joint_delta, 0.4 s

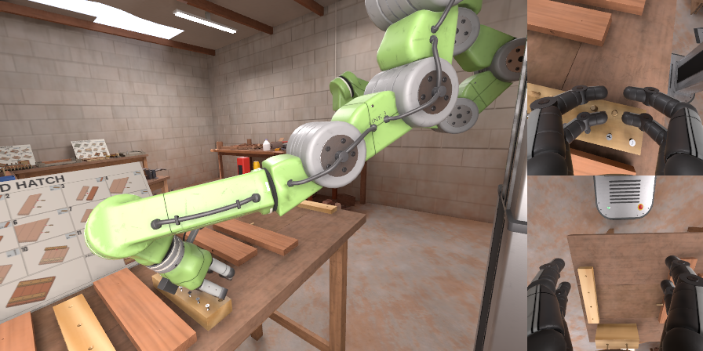R joints -27 -62 91 87 112 157 49, 308 -79 206, 0 0 -100, 0 100 0, 126, tips 18 -74 147, 18 74 147, -18 74 147, -18 -74 147. L joints 56 2 48 32 155 141 85, 373 418 46, 14 -63 -76, -98 -22 0, 17, tips 18 17 131, 18 -17 130, -18 -17 131, -18 17 131. Torso joints 797. Base. Camera -6 672 364, 65 -73 -21, -75 -65 -6

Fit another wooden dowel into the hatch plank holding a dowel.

R500500500499500500500500 L500501493503505492505496t500497500i500503500m500503500r500497500 B500500500
